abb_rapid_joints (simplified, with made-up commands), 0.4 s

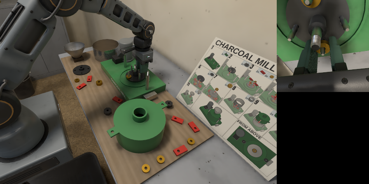R joints -13 42 83 0 55 13, 579 124 95, 0 0 -100, -1 100 0, 24. Torso joints 474. Base. Camera 243 -420 521, 37 64 -67, 87 -50 1
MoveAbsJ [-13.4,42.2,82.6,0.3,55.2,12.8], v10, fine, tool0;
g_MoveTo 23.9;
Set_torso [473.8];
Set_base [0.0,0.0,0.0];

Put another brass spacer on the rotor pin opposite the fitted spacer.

MoveAbsJ [-13.4,43.7,83.0,0.3,53.1,12.8], v40, fine, tool0;
g_MoveTo 0.5;
Set_base [0.1,0.0,0.0];
